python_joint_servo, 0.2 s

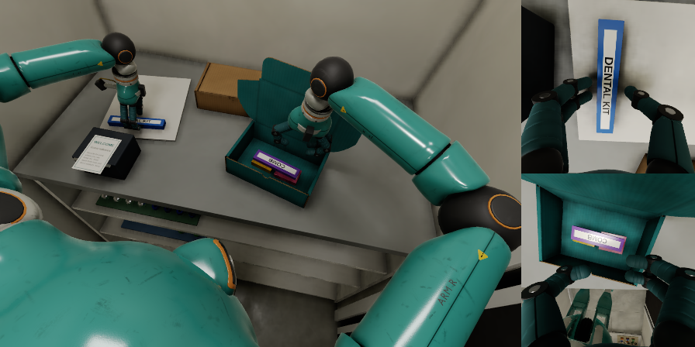R joints 102 47 -70 92 -85 85 -37, 508 -52 151, 12 13 -99, 26 -96 -9, 44, tips 0 -31 130, 12 30 131, -12 30 131. L joints 64 81 -54 91 -94 91 50, 463 449 36, -6 11 -99, 91 42 -1, 46, tips 0 33 146, 12 -30 146, -12 -31 146. Torso joints 471. Base. Camera 71 -125 667, 52 19 -83, 44 -89 7
right.servo_j([1.775, 0.819, -1.226, 1.612, -1.486, 1.488, -0.648])
right.gripper.move(0.044)
right.move_thumb(0.000, -0.031, 0.130)
right.move_index(0.012, 0.030, 0.131)
right.move_middle(-0.012, 0.030, 0.131)
left.servo_j([1.125, 1.406, -0.941, 1.581, -1.649, 1.597, 0.872])
left.gripper.move(0.046)
left.move_thumb(0.000, 0.033, 0.146)
left.move_index(0.012, -0.030, 0.146)
left.move_middle(-0.012, -0.031, 0.146)
torso.move(0.471)
base.move(0.000, 0.000, 0.000)

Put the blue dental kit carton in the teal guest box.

left.servo_j([1.112, 1.399, -0.946, 1.579, -1.659, 1.581, 0.873])
left.move_thumb(0.000, 0.032, 0.146)
